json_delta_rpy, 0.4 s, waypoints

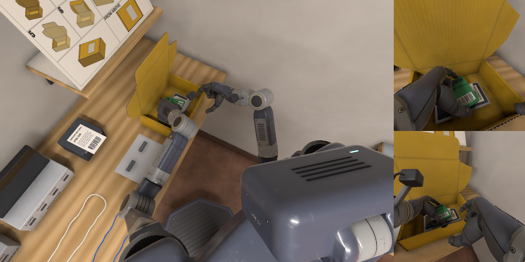R 504 -170 122, 17 56 -82, 98 -5 17, 48, tips 15 4 124, 15 89 125, 6 44 74, -10 41 66, -21 39 60. L 575 -73 55, 38 -51 -77, -80 -60 0, 58, tips 15 3 125, 15 -96 126, 6 -45 63, -10 -43 56, -22 -42 51. Base. Camera 113 169 889, 33 -29 -90, -47 -88 11

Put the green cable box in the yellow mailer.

{"right": {"position": {"x": 0.1, "y": 0.1, "z": -0.1}, "thumb": {"thumb_x": 0.1, "thumb_y": 0.1, "thumb_z": 0.0}, "index": {"index_x": 0.0, "index_y": 0.2, "index_z": 0.0}, "middle": {"middle_x": 0.0, "middle_y": -0.1, "middle_z": 0.2}, "ring": {"ring_x": 0.0, "ring_y": 0.0, "ring_z": 0.2}, "little": {"little_x": -0.3, "little_y": 0.0, "little_z": -0.8}}, "left": {"position": {"x": -0.2, "y": -0.6, "z": 0.0}, "grip": 0.69, "thumb": {"thumb_x": -0.1, "thumb_y": 6.4, "thumb_z": -0.6}, "index": {"index_x": 0.0, "index_y": -6.5, "index_z": -0.6}, "middle": {"middle_x": 0.0, "middle_y": 0.5, "middle_z": 2.0}, "ring": {"ring_x": -0.1, "ring_y": 0.9, "ring_z": 1.4}, "little": {"little_x": 0.7, "little_y": 0.9, "little_z": 0.8}}, "base": {"forward": -0.1, "left": -0.2, "turn_left": 0.0}}
